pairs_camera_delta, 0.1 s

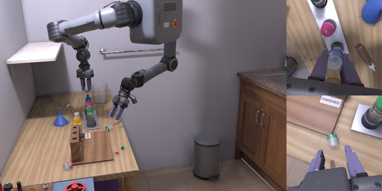R -169 122 1704, -40 91 -9, -66 -22 72, 46. L -356 -44 1835, 3 95 31, -96 -6 28, 29. Base. Camera 717, -3 -95 -31

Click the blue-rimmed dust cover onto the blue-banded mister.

R: position x=+0 y=+0 z=+0 | L: position x=-7 y=-8 z=+40 rotation rx=+0.2 ry=+1.2 rz=+0.3 grip=-29 | base forward=+0 left=+0 turn_left=+0.0
